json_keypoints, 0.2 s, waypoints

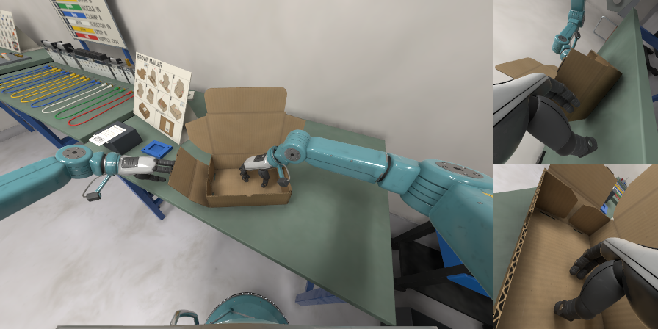R 516 -27 817, 0 0 -100, 43 90 0, 49, tips 16 12 125, 21 74 125, 4 78 125. L 501 257 866, 29 -44 -85, -4 88 -47, 56, tips 15 -11 124, 21 -82 125, 4 -82 125. Base. Head 0 49. Camera 168 0 1301, 66 0 -75, 0 -100 0
{"right": {"points": [515.8, -26.3, 937.1, 501.0, -57.6, 817.2, 530.6, 4.6, 817.1], "thumb": [15.6, 12.0, 124.5], "index": [21.2, 74.4, 124.9], "middle": [4.4, 77.6, 124.9]}, "left": {"points": [465.4, 309.1, 967.7, 499.3, 290.2, 848.0, 502.2, 223.2, 883.5], "thumb": [15.2, -11.5, 124.3], "index": [21.1, -82.3, 125.1], "middle": [4.2, -82.4, 125.0]}, "base": [0.0, 0.0, 0.000], "head": [0.002, 0.849]}

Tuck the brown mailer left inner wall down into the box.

{"right": {"points": [514.9, -28.9, 920.2, 499.8, -60.2, 800.2, 529.7, 2.5, 800.2], "thumb": [15.6, 14.8, 124.9], "index": [21.2, 78.6, 125.3], "middle": [4.4, 79.1, 125.4]}, "left": {"points": [468.4, 293.0, 979.6, 502.3, 257.7, 863.6, 505.3, 196.0, 908.2], "thumb": [15.3, -10.9, 124.4], "index": [21.3, -81.6, 125.3], "middle": [4.2, -82.7, 125.0]}, "base": [0.0, 0.1, 0.000]}
